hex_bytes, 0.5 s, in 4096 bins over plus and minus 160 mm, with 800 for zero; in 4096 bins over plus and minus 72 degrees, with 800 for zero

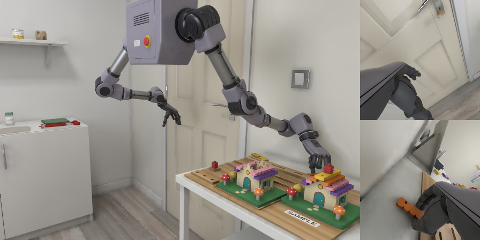R 571 417 1069, -7 99 -10, 36 -6 -93, 30, tips 15 24 124, 22 69 125, 5 69 125, -11 40 66, -27 38 59. L -49 345 1694, -1 100 1, -81 0 -59, 96, tips 15 12 123, 26 -105 124, 5 -106 125, -16 -106 122, -40 -102 103. Base. Camera 1237, 0 18 98, 100 -1 0

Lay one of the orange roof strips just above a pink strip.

7FD80480F800800800DD48008868017FD79B80180077C7FF800800800800800800800800800800800800000800800800800800800800800800800800800800800800800800800
